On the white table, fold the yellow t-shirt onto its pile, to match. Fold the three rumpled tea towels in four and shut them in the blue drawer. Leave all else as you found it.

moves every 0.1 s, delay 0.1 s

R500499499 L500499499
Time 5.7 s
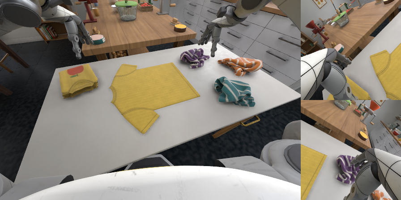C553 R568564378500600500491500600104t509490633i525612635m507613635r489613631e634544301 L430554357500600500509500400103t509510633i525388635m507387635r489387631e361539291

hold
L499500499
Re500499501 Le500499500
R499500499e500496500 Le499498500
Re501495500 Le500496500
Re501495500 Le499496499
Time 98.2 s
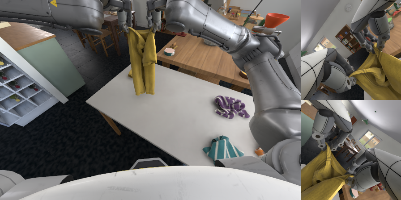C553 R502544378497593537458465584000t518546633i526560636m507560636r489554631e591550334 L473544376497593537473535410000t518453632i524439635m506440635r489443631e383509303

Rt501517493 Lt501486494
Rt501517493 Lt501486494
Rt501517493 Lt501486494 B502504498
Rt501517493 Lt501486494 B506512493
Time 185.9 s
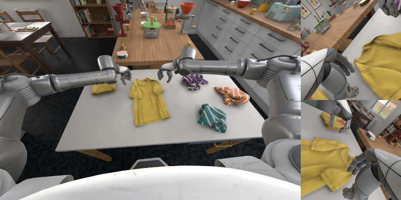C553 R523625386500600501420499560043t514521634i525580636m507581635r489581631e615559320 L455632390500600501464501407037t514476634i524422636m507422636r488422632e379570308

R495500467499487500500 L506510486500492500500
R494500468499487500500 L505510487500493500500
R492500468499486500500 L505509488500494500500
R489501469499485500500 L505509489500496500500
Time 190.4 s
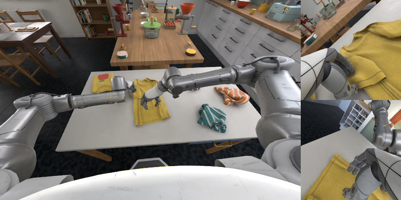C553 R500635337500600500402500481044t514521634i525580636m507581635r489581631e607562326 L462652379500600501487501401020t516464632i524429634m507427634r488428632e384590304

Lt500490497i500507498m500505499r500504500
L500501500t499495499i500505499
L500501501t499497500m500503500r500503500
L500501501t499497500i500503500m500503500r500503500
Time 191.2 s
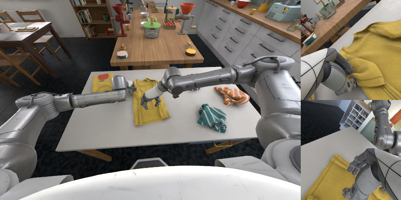C553 R500635337500600500402500481044t514521634i525580636m507581635r489581631e607562326 L462653381500600501487501401002t518455631i524438633m507435633r489435632e385590305

L500502501t500493498m500502500r500502500
L500502501t500493497i499504499m500503500r500502500
L500502502t500492497i499504499
Lt500491497i499505499r500502500
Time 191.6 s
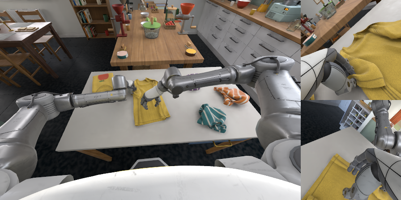C553 R500635337500600500402500481044t514521634i525580636m507581635r489581631e607562326 L462652382500600501487501401001t518456631i524439633m507437634r489438632e385590305

Lt500491498
L499501500t500490497m500502500
Lt500490496i499506498m499503499r500501500
Lt500489496r500502500
Lt500489496
Lt500489496
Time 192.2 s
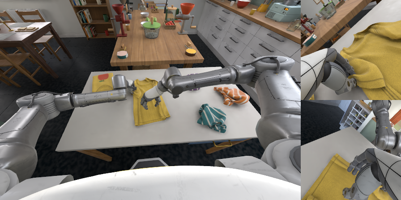C553 R500635337500600500402500481044t514521634i525580636m507581635r489581631e607562326 L462652382500600501486501401000t518456632i524439634m506439634r489440632e385589306

L500499499500500500500t500489496
L500497499500502500500t500489496
L499493500499505501500t500490497
L499486500499509501500t500490496m500503499
L500480500500513500500t500489496i500508498
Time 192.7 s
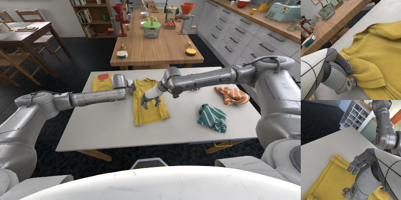C553 R500635337500600500402500481044t514521634i525580636m507581635r489581631e607562326 L462650382500600500481500402000t518455632i524438634m506439634r489441632e384586306

L500478500500514500500t500489496r500501500
L500478501500515500500t500489496
L500480502499515500500t500489496m500503500
L500482502499515500500t500489496i498509497
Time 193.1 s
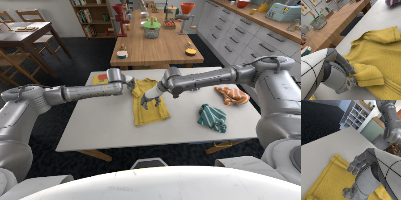C553 R500635337500600500402500481044t514521634i525580636m507581635r489581631e607562326 L462642383499600500461500408000t518454632i525439635m506439634r489442632e381577307

L501483503500515500500t500489496r500501500
L501484503500515500500t501488496m500504499
L502485504500515499500t501488495e502476508
L502486504500514499500t501488495i499510496r500501500
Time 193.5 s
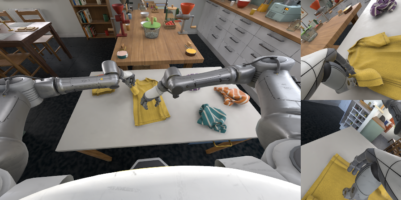C553 R500635337500600500402500481044t514521634i525580636m507581635r489581631e607562326 L463635384499600500441499419000t518454632i525439635m506440635r489443632e380567309

L502486504500514500500t501488495m500504498
L503487504499515500500t501488495
L503487505499515500500t501488495
L504486505500515500500t501488495
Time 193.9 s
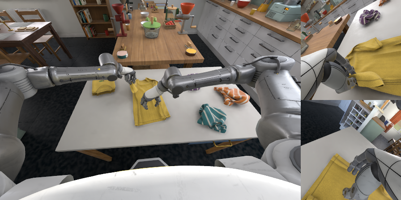C553 R500634337500600500402500481044t514521634i525580636m507581635r489581631e607562326 L464630386499600499425499434000t518454632i526439635m506440635r489444632e382558312

L504486504500515500500t501488495
L504487504500515500500t501488495
L505487504500515500500t501488495
L506488503500515500500t501488495
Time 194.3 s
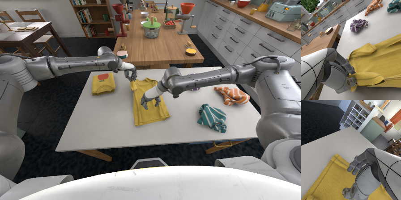C553 R500634337500600500402500481044t514521634i525580636m507581635r489581631e607562326 L465625389499600500412499452000t518454632i526439635m506440635r489444632e385555315

L506488503500514500500t501488495
L505489503499513500500t501488495
L505491502499511500500t501488495
L504493502500508500500t501488495
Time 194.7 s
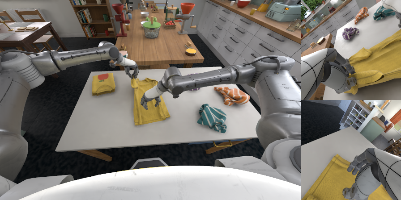C553 R500634337500600500402500481044t514521634i525580636m507581635r489581631e607562326 L468620391500600499404499471000t518454632i526439635m506440634r489444632e390555318

Lt501488496
L500498499500502500500t501488496
Lt501488495
L500499499t501488495r500501500
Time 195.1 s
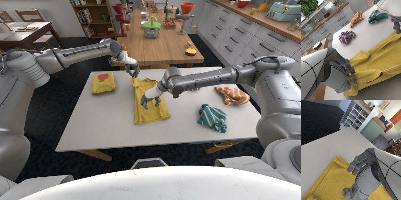C553 R500634337500600500402500481044t514521634i525580636m507581635r489581631e607562326 L468619391500600499403500477000t518454632i526439635m506440635r489444632e392555319

Lt501488495
Lt501488495
Lt501488495
R499499499 Lt501488495
R496500498500500502500 Lt501488495
R492502498499500503500 Lt501488495
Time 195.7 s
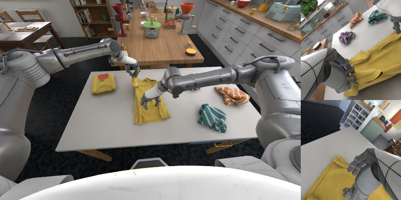C553 R499634337499600500402499481044t514521634i525580636m507581635r489581631e607563326 L468619391500600499403500477000t518454632i526439635m506440635r489445632e392555319

R488504498499499505500 Lt501488495
R485504499499499506500 Lt501488495
R484505498499500507500 Lt501488495
R484507498499500507500 Lt501488495
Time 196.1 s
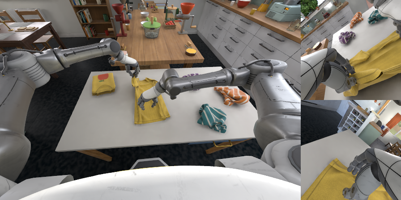C553 R494636336492600498402492480044t514521634i525580636m507581635r489581631e605566326 L468619391500600499403500477000t518454632i526439635m506440635r489445632e392555319

R485508498499500507500 Lt501488495
R485508498499500507500 Lt501488495
R485509497499500506500 Lt501488495
R484509497499500506500 Lt501488495
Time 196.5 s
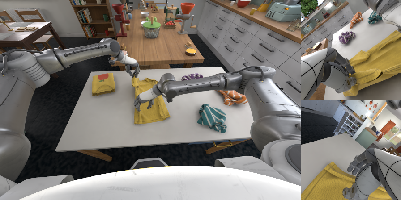C553 R487640336482598496404482480044t514521634i525580636m507581635r489581631e602573326 L468619391500600499403500477000t518454632i526439635m506440635r489445632e392555319

R487511497499500506500 Lt501488495
R491512498500500505500 Lt501488495
R495512498500500503500 Lt501488495
R498512499 Lt501488495
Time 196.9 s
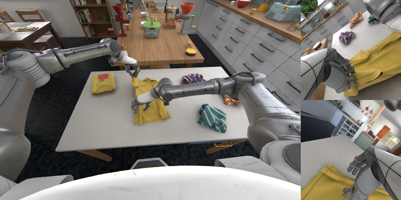C553 R481646335475597495405474480044t514521634i525580636m507581635r489581631e599580325 L468619391500600499403500477000t518454632i526439635m506440635r489445632e392555319

R499511499 Lt501488495
R500508499 Lt501488495
R500504499 Lt501488495
Lt501488495
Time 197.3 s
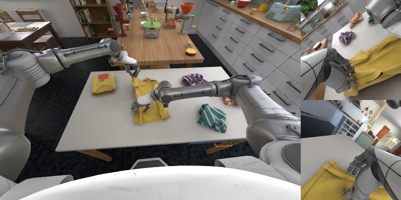C553 R481649336475597495405474480044t514521634i525580636m507581635r489581631e599583325 L468619391500600499403500477000t518454632i526439635m506440635r489445632e392555319

Lt501488495
Lt501488495
Rt500501500i500498500m500498500r500498500 Lt501488495
R499499498t501505500i500495500m500495500r500495500 Lt501488495
Ri500495500r500495500 Lt501488495
Ri500495500m500495500r500495500 Lt501488495
R499500499t500503500i500495500m500495500r500495500 Lt501488495
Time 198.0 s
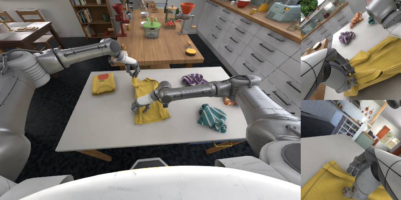C553 R481649335475597495405474480035t514525634i525576636m507576635r489576631e598583325 L468619391500600499403500477000t518454632i526439635m506440635r489445632e392555319

Rt500503500i500495500m500495500r500495500 Lt501488495
R499500498500501500500t501503500i500494500m500495500r500495500 Lt501488495
Rt501503500i500494500m500495500r500495500 Lt501488495
Rt501504500i500494500m500495500r500495500 Lt501488495
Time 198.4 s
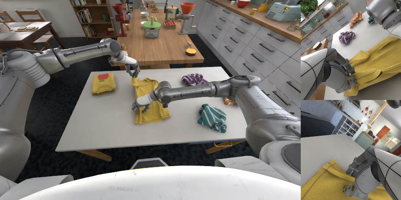C553 R480650335475597495405474481025t515528634i525569636m507570635r489570631e598583325 L468619391500600499403500477000t518454632i526439635m506440635r489445632e392555319

R499499499i500494500m500495500r500495500 Lt501488495
Rt501504500i500494500m500495500r500495500 Lt501488495
R499500499t501504500i500494500m500495500r500495500 Lt501488495
R499500499i500494500m500495500r500495500 Lt501488495
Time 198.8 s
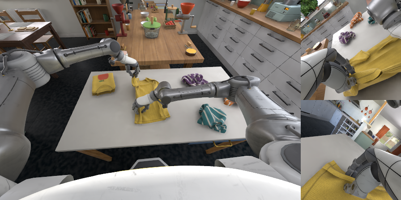C553 R480650335475597495405474481016t515532634i525563636m507565635r489565631e598583325 L468619391500600499403500477000t518454632i526439635m506440635r489445632e392555319

Rt501504501i500494500m500495500r500495500 Lt501488495
Rt501504500i500493499m500495500r500495500 Lt501488495
R499499499t501505500i500493499m500495500r500494500 Lt501488495
Rt501506500m500494500r500494500 Lt501488495
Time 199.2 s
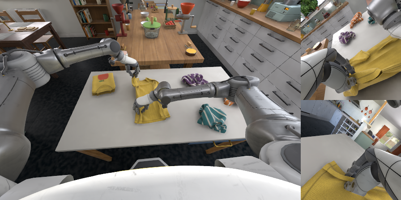C553 R480650335475597495405474481004t516536635i525554636m507558636r489558632e598584325 L468619391500600499403500477000t518454632i526439635m506440635r489445632e392555319

Rt501506500m500494500r500494500 Lt501488495
R500500498 Lt501488495
Rt501512497i498495498m500496498 Lt501488495
Rt502519494i497492497m499494497 Lt501488495
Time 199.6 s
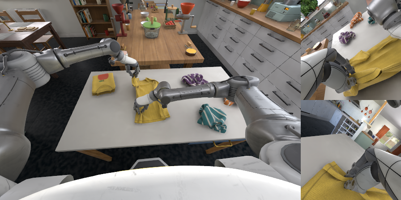C553 R480650335475597495405474481001t516536636i525552635m507554637r489552632e598584325 L468619391500600499403500477000t518454632i526439635m506440635r489445632e392555319

Rt503525491i497489495m499492495 Lt501488495
Rt503524491 Lt501488495
R500499499t503524491 Lt501488495
Rt503523492i495490496 Lt501488495
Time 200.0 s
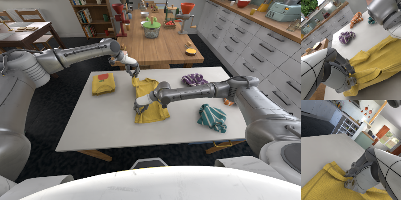C553 R480650335475597495405474481000t516538635i528551635m507554636r489551632e598584325 L468619391500600499403500477000t518454632i526439635m506440635r489445632e392555319

Rt503523492m499493496 Lt501488495
Rt503523492 Lt501488495
Rt503523492 Lt501488495
Rt503523492 Lt501488495
R500497498t503523492 L502499499500500501500t501488495
R502491498500500501500t503523492 L506499500500500503500t501488495
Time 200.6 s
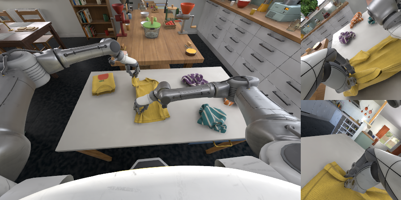C553 R480650335475597495405474481000t517539635i526552635m506554636r489551632e598584325 L469619391499600499403499477000t518454632i526439635m506440635r489445632e392555319

R504485499500500503500t503523492 L512499501500500506500t501488495e518492510
R507482499499500504500t503522492 L518500501499500508500t501488495
R509484499499500504500t503522491 L521500502499500508500t501488495
R509488499499500504500t503522491e510492497 L521502502499500508500t501488495
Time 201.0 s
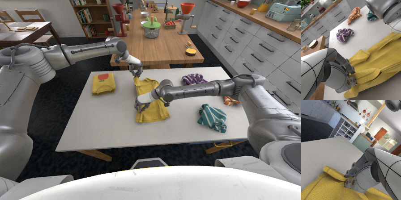C553 R482643335470595494407469482000t517539635i526552635m506554636r489551632e602580324 L475619392489599498403489477000t518454632i526439635m506440635r489445632e400552323

R510493499499500504500t503522492e510494496 L520506502498500508500t501488495
R511495500499500504500t503523492e510497495 L519509503498500508500t501488495
R511497500499500504500t503523492e510501493 L518512503499500508500t501488495
R510497500499500505500t503523492e510504492 L518512503499500508500t501488495
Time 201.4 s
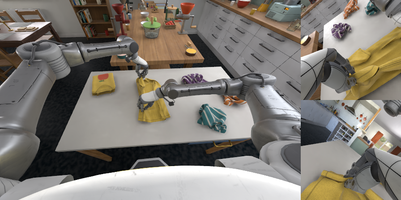C553 R486641336464593493409463482000t517539635i526552635m506554636r489551632e607578321 L482624394478597495405477478000t518454632i526439635m506440635r489445632e413551328

R510499500499500504500t503522492 L517512502499500508500t501488495
R510501500499500504500t503522492 L516514501499500508500t501488495
R509503500499500504500t503522492 L515514502499500507500t501488495
R509505501499500504500t503522492 L514515502499500507500t501488495
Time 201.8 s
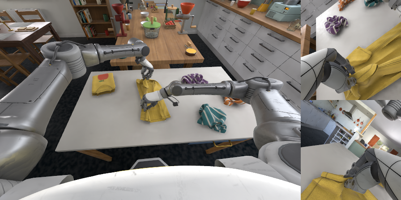C553 R490641336459591492411458483000t517539635i526552635m506554636r489551632e610580318 L488629395468594492408467478000t518454632i526439635m506440634r489445632e424553330

R509506501499500503500t503522492 L513516501499500507500t501488495
R508506500499500503500t503522492 L512517500499500507500t501488495
R507506500499500504500t503522492 L511517501499500507500t501488495
R506507500499500504500t503522492 L510518501499500507500t501488495
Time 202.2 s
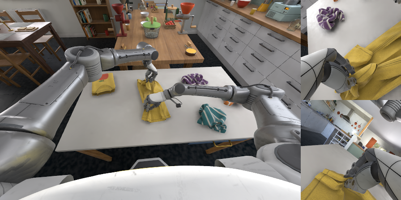C553 R494644337453588491414452483000t517539635i526552635m506554636r489551632e614588312 L494637396457590489413456479000t518454632i526439635m506440634r489445632e442559331

R506508500500500503500t503522492 L509518501500500506500t501488495
R505508499500499503500t503522492 L507516500500500505500t501488495
R503507499499500503500t503522492 L505513499500500505500t501488495
R501506499t503522492 L503511498500501504500t501488495
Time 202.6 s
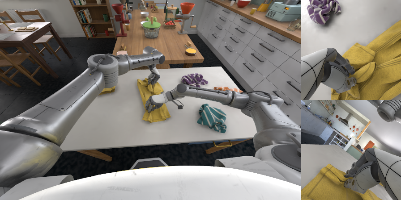C553 R496648337448585490417447483000t517539635i526552635m506554636r489551632e615594307 L497644397450586488417449479000t518454632i526439635m506440634r489445632e457565328

R501504499500500501500t503522492 L502507498500501502500t501488495
Rt503522492 L500502497500500501500t501488495
Rt503522492 Lt501488495
Rt503522492 Lt501488495
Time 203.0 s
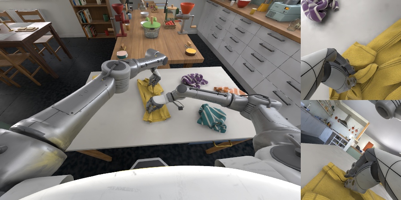C553 R497649337447584490417446483000t517539635i526552635m506554636r489551632e614595306 L498646398448585487418447480000t518454632i526439635m506440634r489445632e465567326

Rt503522492 Lt501488495
Rt503522492 Lt501488495
R499499499t503522492 Lt501488495
R498497499500500498500t503522492e498493506 L496492496501500498500t501488495
R496495499501500497500t503522492e497488510 L492486495501500495500t501488495
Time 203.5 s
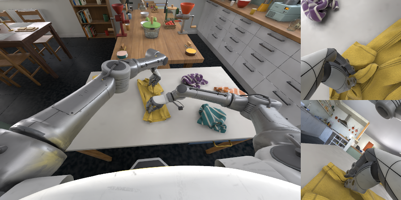C553 R496649337448585489417447484000t517539635i526552635m506554636r489551632e614594307 L498646398448585488418447480000t518454632i526439635m506440634r489445632e461566327

R492492499501500495500t503522492e496484513 L485479494502500493500t501488495e448479512
R491491498501500493500t503522492 L482476493502500491500t501488495e446479508
R491490497502500493500t503522492 L481474492502500489500t501488495e448480505
R491490497502500493500t503522492 L481474493502500489500t501488495e453485501
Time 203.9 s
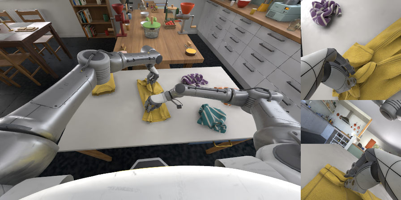C553 R495646337454588490414453483000t517539635i526552635m506554636r489551632e613588312 L494639396456589490413455479000t518454632i526439635m506440634r489445632e443559331

R490491497502500493500t503522492 L480475493502500489500t501488495
R489491497502500493500t503522492 L479477493502500489500t501488495
R488491497502500492500t503522492 L476477494502500488500t501488495
R487491496502500492500t503522492e483477519 L475477494502500488500t501488495
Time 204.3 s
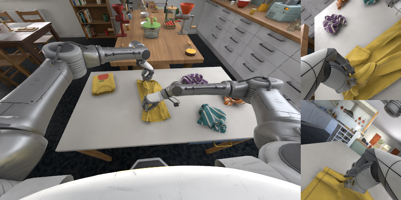C553 R491643337464593493409464482000t517539635i526552635m506554636r489551632e608576321 L486629394472596495407471478000t518454632i526439635m506440634r489445632e417552329

R486492496502500492500t503522492e483481517 L473479493502500488500t501488495
R486493495502500492500t503522492e481486515 L473481493502500488500t501488495
R486494495501500492500t503522492e481491513 L472483494502500488500t501488495
R486495496502500492500t503522492e480495512 L472488494502500488500t501488495
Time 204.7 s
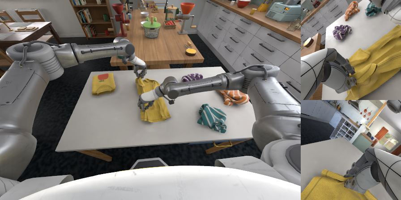C553 R486640335476597495405476481000t517539635i526552635m506554636r489551632e601569327 L476621392489599499403489477000t518454632i526439635m506440634r489445632e398551323

R485497496502501491500t503522492e478497512 L472494493502500489500t501488495
R484498496502501490500t503522492 L472498494502500489500t501488495
R484499496503500489500t503522492 L471503494501500490500t501488495
R484500495503500489500t503522492 L470506493501500490500t501488495
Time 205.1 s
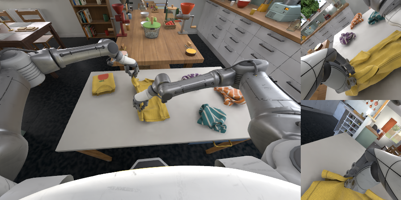C553 R480639335490599498402490481000t517539635i526552635m506554636r489551632e591568333 L465618390505600502403506477000t518454632i526439635m506440635r489445632e385556314

R483501495503500488500t503522492 L471509492502500490500t501488495
R483502496503500488500t503522492 L471510493502500490500t501488495e481519482
R484502495503500488500t503522492 L473511493502500490500t501488495e484519483
R486502496503500488500t503522492 L475512494502500490500t501488495e487523483
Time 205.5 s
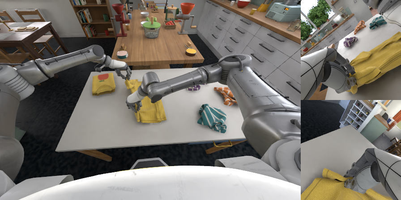C553 R474641333508600502402508481000t517539635i526552635m506554636r489551632e577566338 L453623387520598505405521478000t518453632i526439635m506440635r489445632e375564306

R487504496502500489500t503522492 L477515494502500491500t501488495e491525486
R488506496502500489500t503522492 L480517494502500491500t501488495e495525489
R489507495502500490500t503522492 L483519495502500491500t501488495e498525490
R491506496502500491500t503522492 L485519495501500492500t501488495
